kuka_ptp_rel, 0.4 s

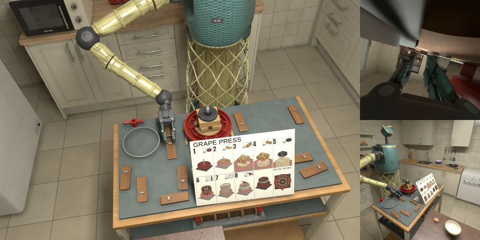R joints 73 56 60 118 -36 58 119, 716 -210 920, 94 23 -26, -24 97 0, 30. Torso joints 815. Base. Camera 1598 35 2110, -64 -13 -76, -11 99 -8

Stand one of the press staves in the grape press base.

PTP_REL {A1 -0.45, A2 -0.40, A3 -0.09, A4 -0.55, A5 -0.44, A6 0.17, A7 0.41}
